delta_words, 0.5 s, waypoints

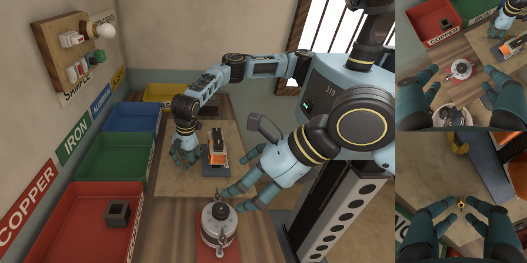R -23 523 545, 0 100 -1, 83 0 -55, 17, tips 19 -17 131, 19 16 131, -19 16 131, -19 -16 131. L 102 314 278, -46 85 26, 48 -1 88, 80, tips 19 48 131, 19 -48 131, -19 -48 131, -19 48 131. Base. Camera 564, 2 58 81, 100 -4 0

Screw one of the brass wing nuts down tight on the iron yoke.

R down 9 tipaway 0 close 16t500508500i500491500m500491500r500509500 L right 1 close 1t500501500i500500500m500499500r500500500
